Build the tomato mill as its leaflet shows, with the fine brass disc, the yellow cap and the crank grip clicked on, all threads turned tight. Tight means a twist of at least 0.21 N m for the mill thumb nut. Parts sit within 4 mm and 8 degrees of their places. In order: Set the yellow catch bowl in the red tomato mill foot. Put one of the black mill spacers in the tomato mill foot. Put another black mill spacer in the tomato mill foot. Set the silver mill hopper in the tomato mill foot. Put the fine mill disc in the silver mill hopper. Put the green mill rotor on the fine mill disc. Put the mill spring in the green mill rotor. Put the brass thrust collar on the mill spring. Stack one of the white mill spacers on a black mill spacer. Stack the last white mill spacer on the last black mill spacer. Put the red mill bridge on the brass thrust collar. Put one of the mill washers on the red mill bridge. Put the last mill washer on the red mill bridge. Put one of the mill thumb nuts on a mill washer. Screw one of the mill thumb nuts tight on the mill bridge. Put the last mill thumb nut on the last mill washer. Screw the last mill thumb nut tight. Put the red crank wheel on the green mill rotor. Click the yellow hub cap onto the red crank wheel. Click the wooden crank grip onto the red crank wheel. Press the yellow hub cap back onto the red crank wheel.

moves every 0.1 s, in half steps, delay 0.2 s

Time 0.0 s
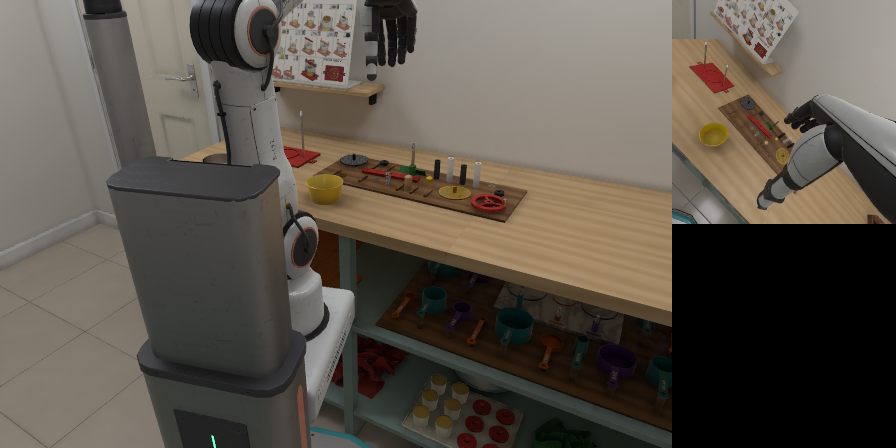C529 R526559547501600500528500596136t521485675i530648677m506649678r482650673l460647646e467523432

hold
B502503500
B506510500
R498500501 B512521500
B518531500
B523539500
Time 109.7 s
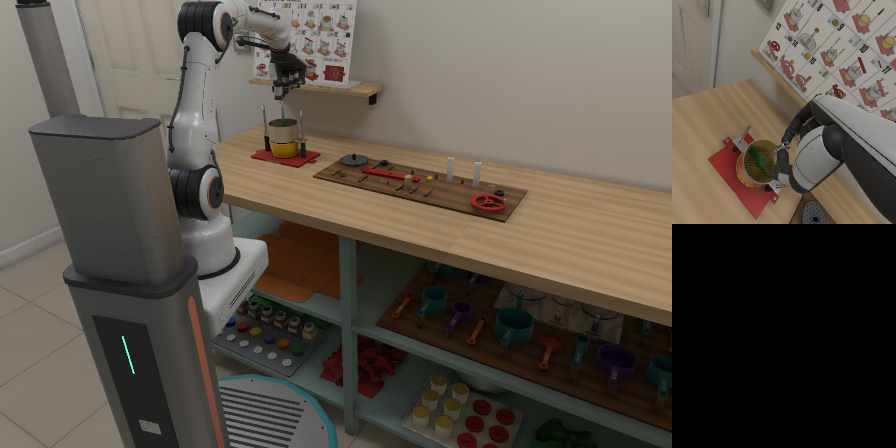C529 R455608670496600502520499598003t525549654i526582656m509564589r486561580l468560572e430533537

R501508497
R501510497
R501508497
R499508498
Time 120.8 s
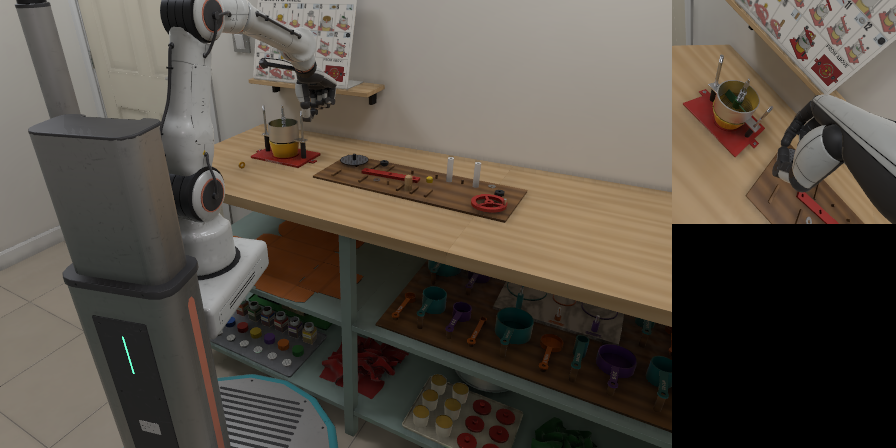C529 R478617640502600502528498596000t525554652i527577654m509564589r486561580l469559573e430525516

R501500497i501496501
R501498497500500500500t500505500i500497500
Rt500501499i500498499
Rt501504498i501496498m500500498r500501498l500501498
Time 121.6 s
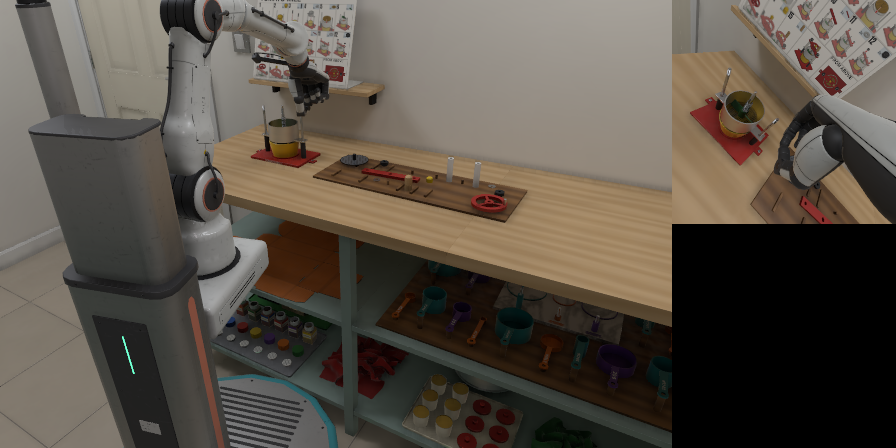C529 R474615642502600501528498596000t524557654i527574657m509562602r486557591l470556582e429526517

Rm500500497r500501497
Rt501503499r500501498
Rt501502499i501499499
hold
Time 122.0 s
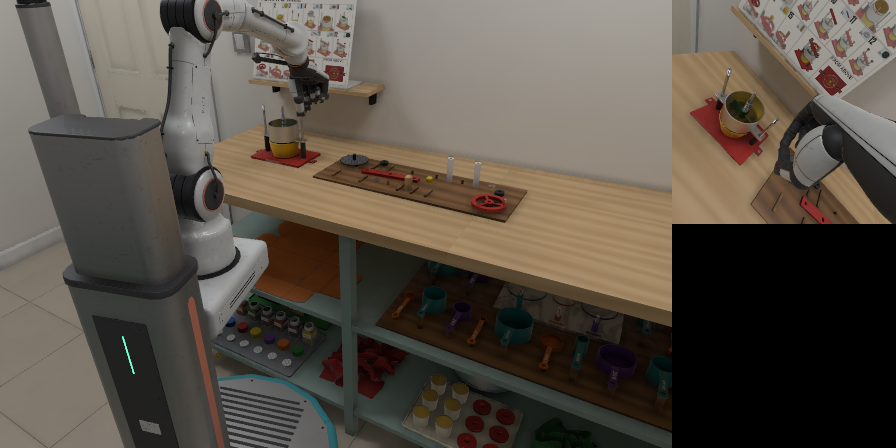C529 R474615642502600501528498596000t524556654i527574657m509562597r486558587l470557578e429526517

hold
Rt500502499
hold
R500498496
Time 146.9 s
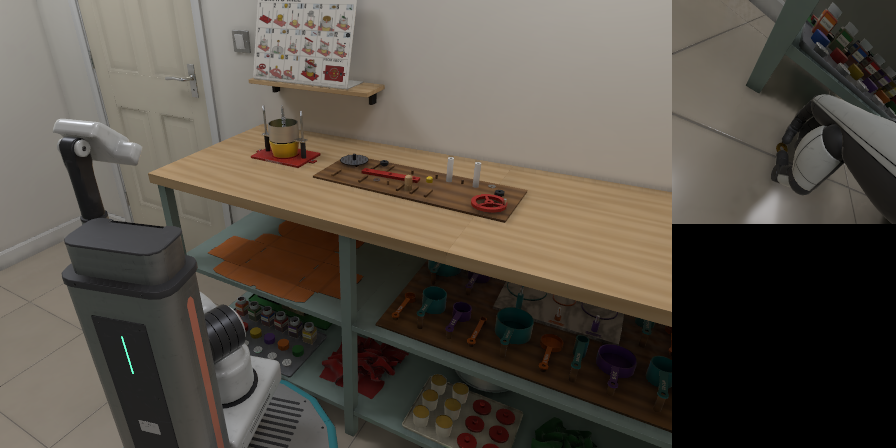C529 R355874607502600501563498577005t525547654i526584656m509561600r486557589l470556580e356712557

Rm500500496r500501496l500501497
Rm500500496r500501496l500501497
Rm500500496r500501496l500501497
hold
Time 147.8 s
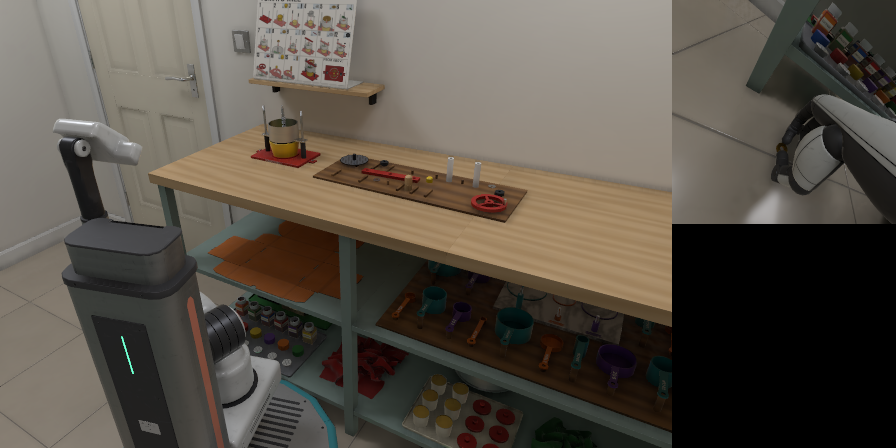C529 R355874607502600501563498577005t525547654i525584657m509563590r486559580l469559573e356712557

R500480500
R500480500
R498480501
R500480500
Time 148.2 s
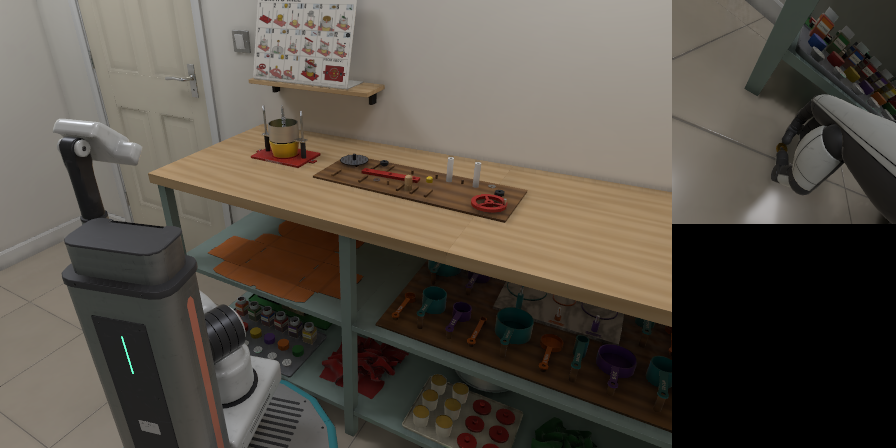C529 R355871607502600501563498577006t525547654i525584657m509564589r486561580l469559572e356709557

R500480500
R500480500
R500482500
hold
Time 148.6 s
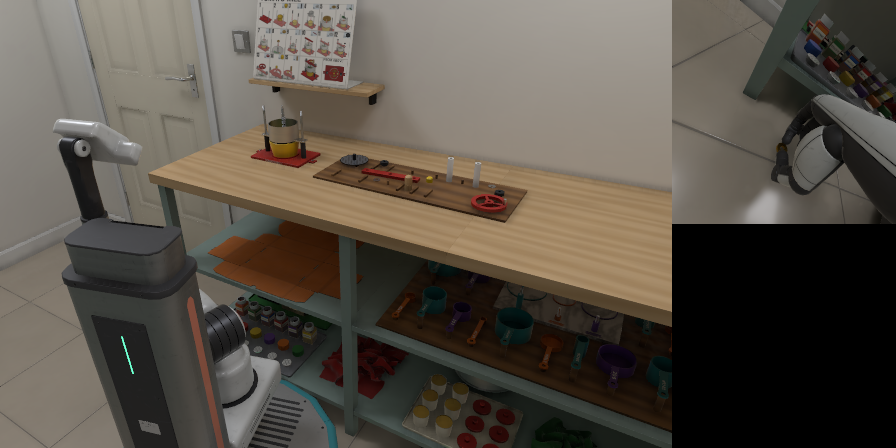C529 R355867607502600501563498577006t525547654i525584657m509564589r486561580l469559572e356705557

R500496500
hold
hold
hold
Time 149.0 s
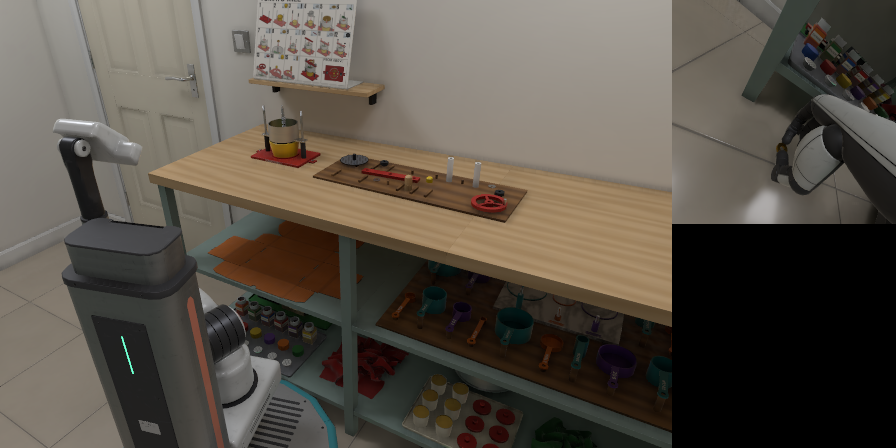C529 R355865607502600501563498577006t525547654i525584657m509564589r486561580l469559572e356703557

hold
R500494500
R500488500e500490500
R500480500e500484500
R500476500e500478500
R500470500e500472500
R500462500e500464500
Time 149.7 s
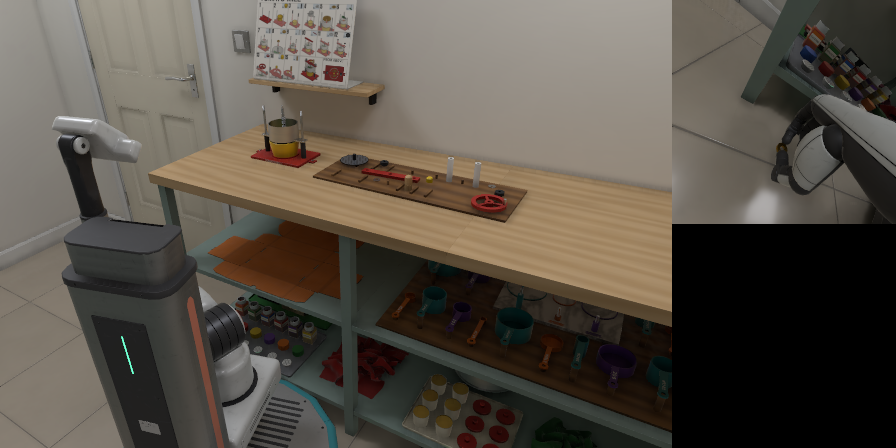C529 R355862607502600501563498577006t525547654i525584657m509564589r486561580l469559572e356701557

R500456500e500460500
R500452500e500454500
R500450500e500452500
R502452499e500456500
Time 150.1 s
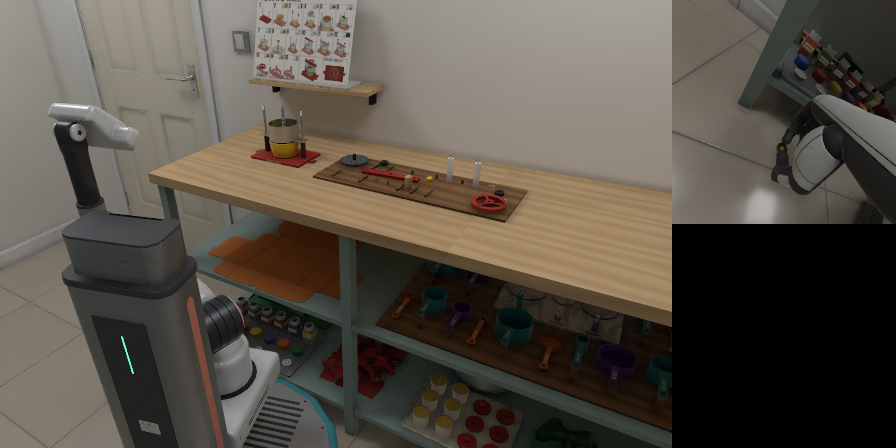C529 R355855607502600501563498577006t525547654i525584657m509564589r486561580l469559572e356693557

R502458499e500462500
R500462500e500466500
R500466500e500468500
R500466500e500468500
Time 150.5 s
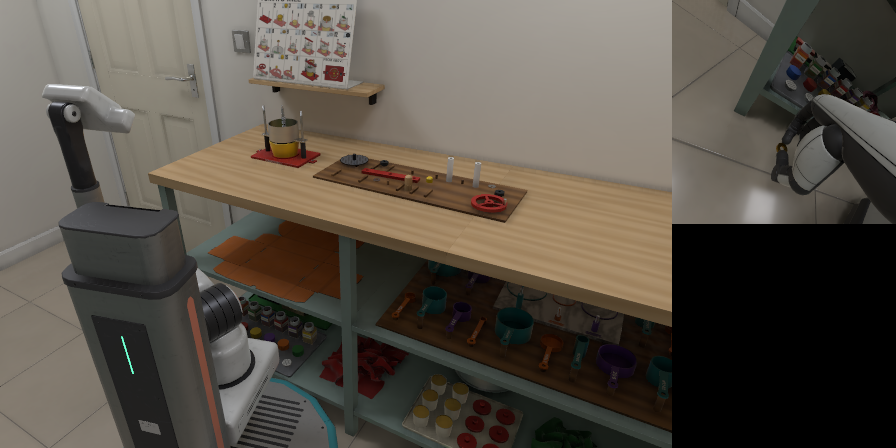C529 R355845607502600501563498577006t525547654i525584657m509564589r486561580l469559572e357683557

R500464500e500468500
R500466500e500468500
R500466500e500468500
R500466500e497470499
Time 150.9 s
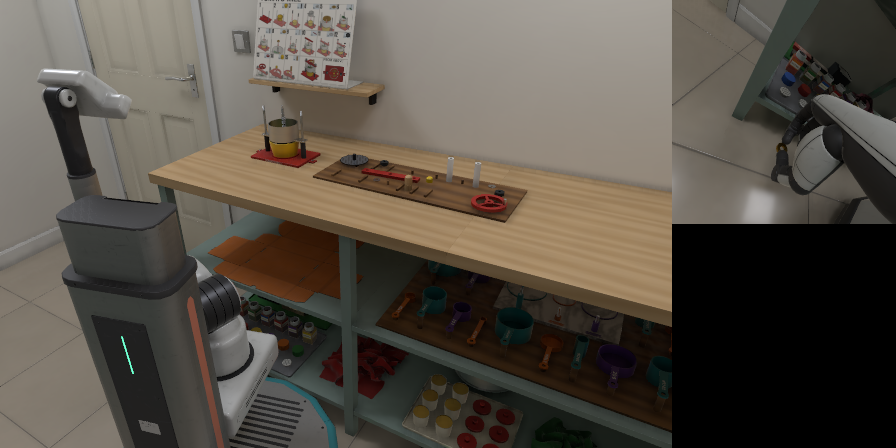C529 R355837607502600501563498577006t525547654i525584657m509564589r486561580l469559572e357676557

R500460500e497462499
R502456499e500458500
R502460499e500462500
R500462500e500464500
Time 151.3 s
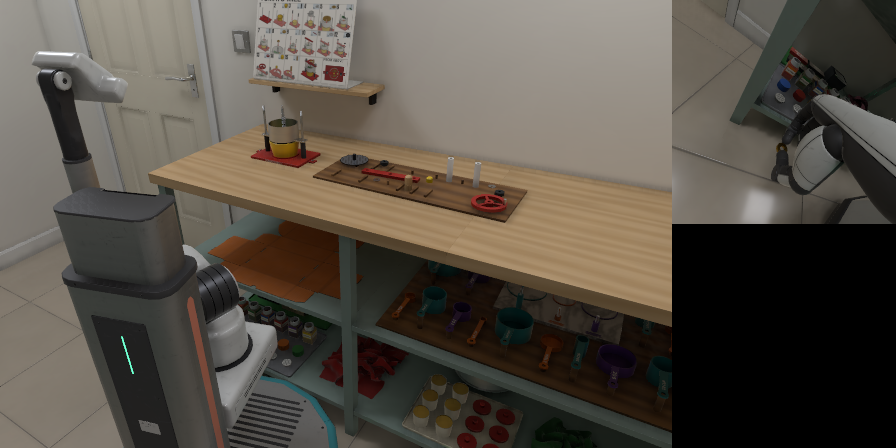C529 R355830607502600501563498577006t525547654i525584657m509564589r486561580l469559572e357668557

R500460500e500464500
R500462500e500464500
R502464499e500466500
R500464500e500466500
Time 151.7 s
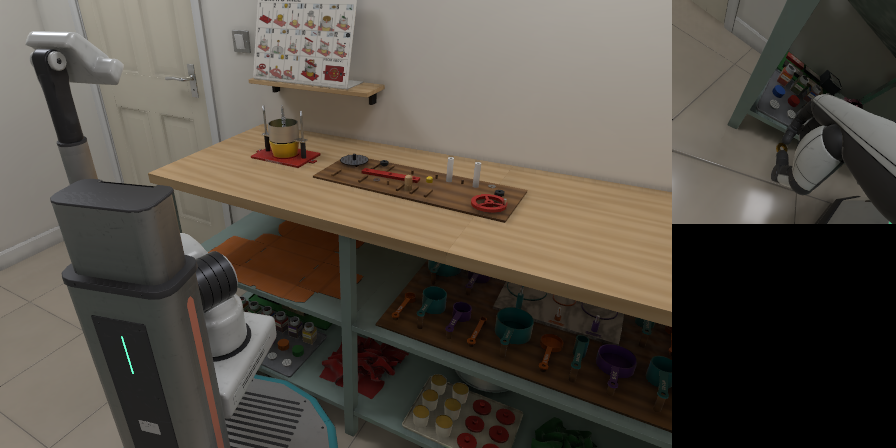C529 R355821607502600501563498577006t525547654i525584657m509564589r486561580l469559572e357660557

R500466500e500468500
R500462500e500464500
R501460497e500462500
R501458497e500460500
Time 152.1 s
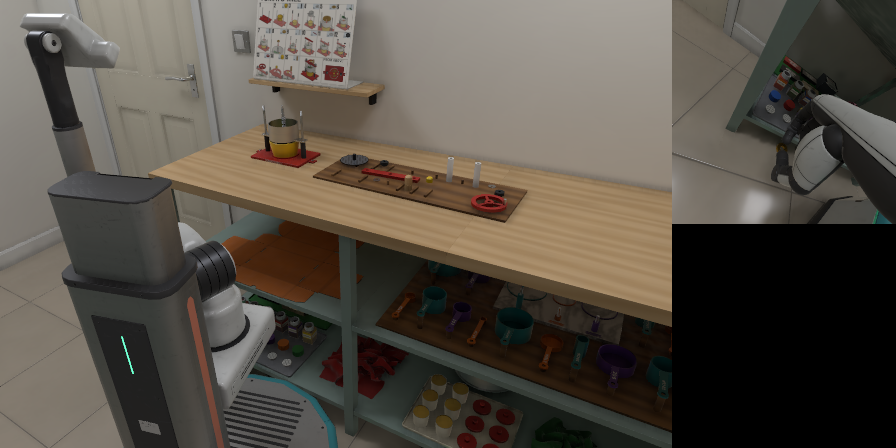C529 R355814607502600501563498577006t525547654i525584657m509564589r486561580l469559572e357652557

R500460500e500462500
R500460500e500464500
R500464500e500466500
R500462500e500466500
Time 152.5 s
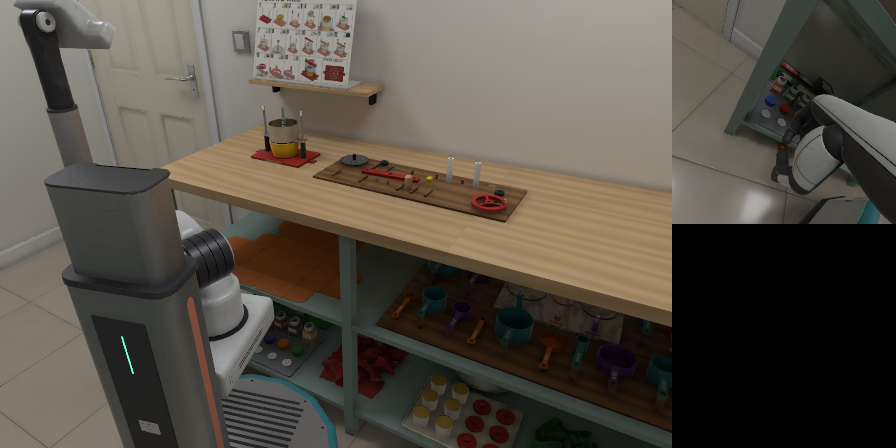C529 R355805607502600501563498577006t525547654i525584657m509564589r486561580l469559572e357644557

R500464500t500506499i501494497e500466500
R502464499e500466500
R502466499e497470499
R502462499e497464499
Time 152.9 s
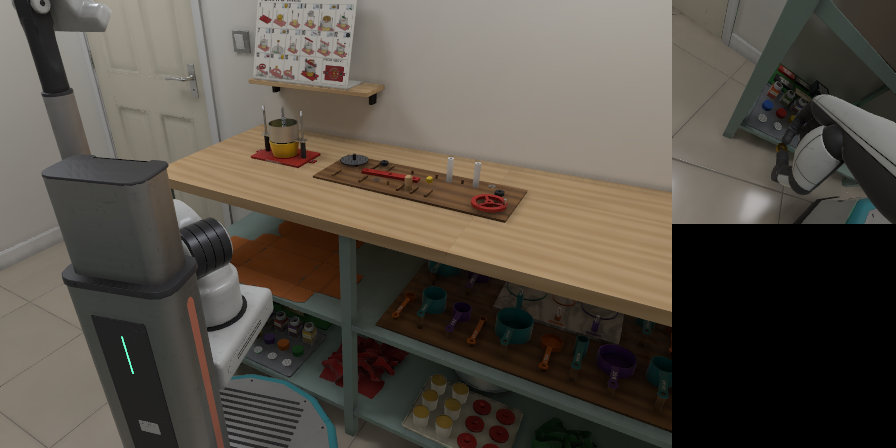C529 R355798607502600501563498577006t525547654i525584657m509564589r486561580l469559572e357636557

R500456500e500458500
R500454500e500458500
R500460500e500462500
R502460499e500462500
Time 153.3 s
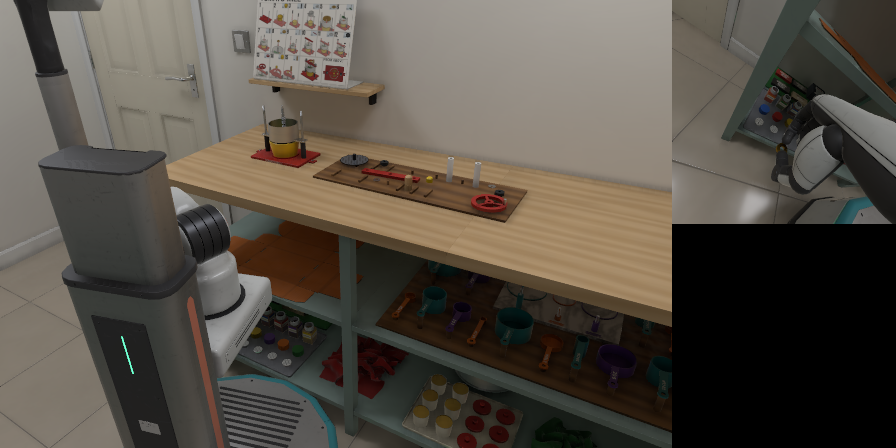C529 R355790607502600501563498577006t524547655i525583657m509564589r486561580l469559572e357628557

R501460497e500462500
R499458498e497460499
R500458500e500462500
R500462500e500464500
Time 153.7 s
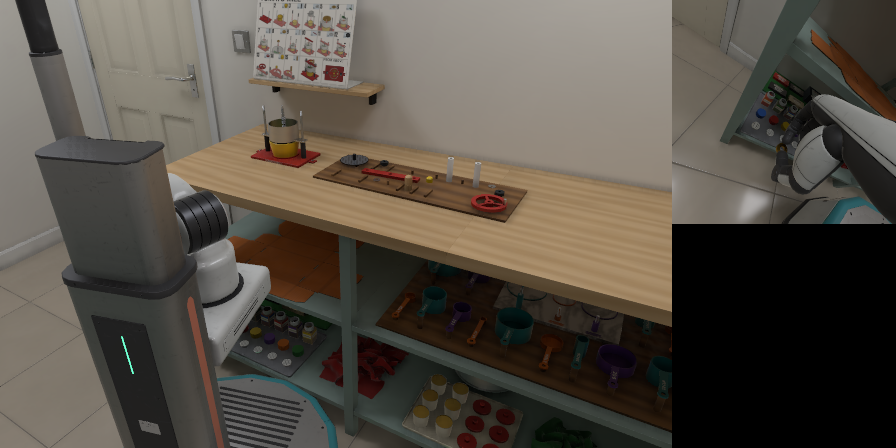C529 R355781607502600501563498577006t524547655i525583657m509564589r486561580l469559572e357619557

R502462499e500464500
R502462499e500464500
R500462500e500466500
R502466499e497468499
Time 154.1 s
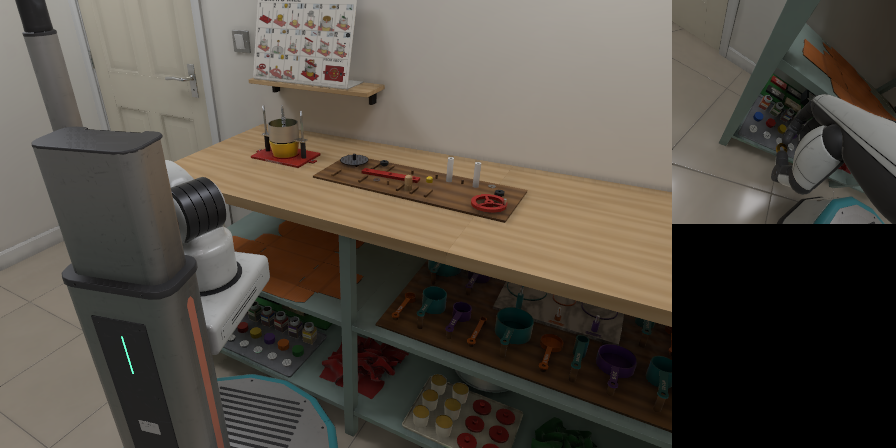C529 R355773607502600501563498577006t524547655i525583657m509564589r486561580l469559572e357611557

R500472500e498474501
R502480499
R501488497e500490500
hold
